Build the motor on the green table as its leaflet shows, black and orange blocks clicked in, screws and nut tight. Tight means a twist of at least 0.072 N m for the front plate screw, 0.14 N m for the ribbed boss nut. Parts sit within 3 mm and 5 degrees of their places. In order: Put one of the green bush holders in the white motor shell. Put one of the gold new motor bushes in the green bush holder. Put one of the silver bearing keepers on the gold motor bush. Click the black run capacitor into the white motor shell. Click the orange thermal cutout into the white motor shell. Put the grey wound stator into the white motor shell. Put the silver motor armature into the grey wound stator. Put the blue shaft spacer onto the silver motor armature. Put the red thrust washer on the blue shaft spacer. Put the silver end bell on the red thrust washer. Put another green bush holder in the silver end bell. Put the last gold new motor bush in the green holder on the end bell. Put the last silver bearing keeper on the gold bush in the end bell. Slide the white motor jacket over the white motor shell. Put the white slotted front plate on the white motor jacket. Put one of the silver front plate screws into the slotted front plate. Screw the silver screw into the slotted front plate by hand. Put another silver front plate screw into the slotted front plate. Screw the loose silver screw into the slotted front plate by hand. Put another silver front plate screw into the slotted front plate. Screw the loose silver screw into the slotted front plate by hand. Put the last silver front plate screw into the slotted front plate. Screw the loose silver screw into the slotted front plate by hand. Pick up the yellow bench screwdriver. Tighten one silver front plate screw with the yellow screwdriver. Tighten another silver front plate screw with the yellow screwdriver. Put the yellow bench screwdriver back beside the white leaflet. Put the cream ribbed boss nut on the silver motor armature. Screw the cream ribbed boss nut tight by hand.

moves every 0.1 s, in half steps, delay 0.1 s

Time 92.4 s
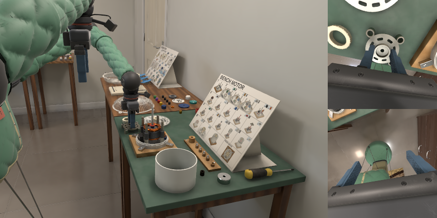C520 R447545435500600500523500403110e447515312 L467628536500600500534500406037e393526628

L503420495e491468492
L508398485e495458486
L518388471500502500500e507454475
L525394459e524454466
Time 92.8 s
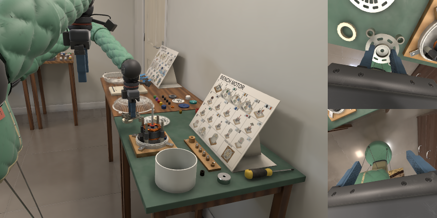C520 R447544435500600500523500403110e447515312 L469609534500600500534500406037e391517626

L533398450500502500500e534454457
L538402446e539456453
L542408439500502500500e548458445
L546416431e555460439
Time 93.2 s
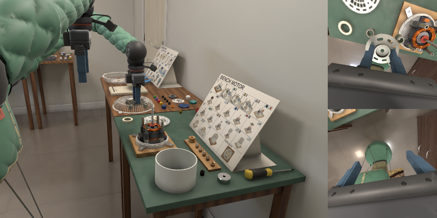C520 R447545434500600500523500403110e447515312 L477589522500600500533500406037e397507617

L551440424500502500500e567470431
L555462417e575480424
L557480416499502498500e577488425
L550492427e568498432
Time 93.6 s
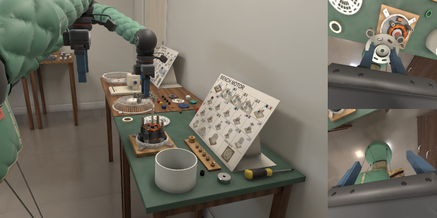C520 R447545434500600500523500403110e447515312 L488580506499600500532500405037e410501602

L533496453
L516496473
L503496492
L499498498
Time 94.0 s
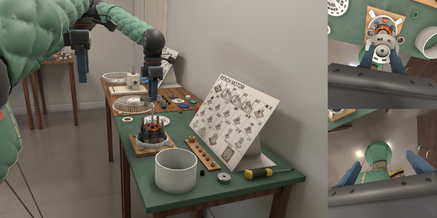C520 R447545434500600500523500403110e447515312 L493580498500600500531500405037e416500596

hold
hold
L498516501500502500500
L498534501
